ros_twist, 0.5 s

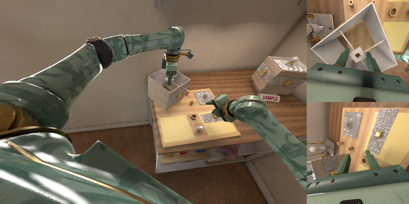R 565 -50 115, 50 37 -78, -28 -79 -55, 46. L 580 202 181, 0 0 -100, -90 -44 0, 50. Base. Camera 125 38 571, 55 32 -77, 50 -87 0

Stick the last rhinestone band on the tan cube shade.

right_twist: {linear: {x: 0.017, y: -0.081, z: -0.033}, angular: {x: -0.44, y: -0.64, z: 0.75}}
right_gripper: {position: 0.046}
left_twist: {linear: {x: 0.000, y: 0.000, z: 0.000}, angular: {x: 0.00, y: 0.00, z: 0.00}}
left_gripper: {position: 0.040}
cmd_vel: {linear: {x: 0.000, y: 0.000}, angular: {z: 0.000}}
